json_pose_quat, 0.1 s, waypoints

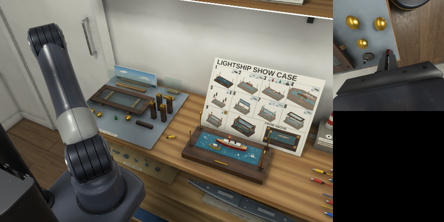R 372 420 41, 0 0 -100, -100 -1 0, 7. Base. Camera -265 -458 877, 65 39 -66, 47 -88 -6
{"arm": {"position": [0.372, 0.420, 0.041], "rotation": [0.000, 0.712, -0.702, 0.000], "gripper": 0.007}, "base": [0.000, 0.000, 0.000]}

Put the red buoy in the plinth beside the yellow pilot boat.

{"arm": {"position": [0.373, 0.417, 0.066], "rotation": [0.000, 0.714, -0.700, 0.000], "gripper": 0.000}}
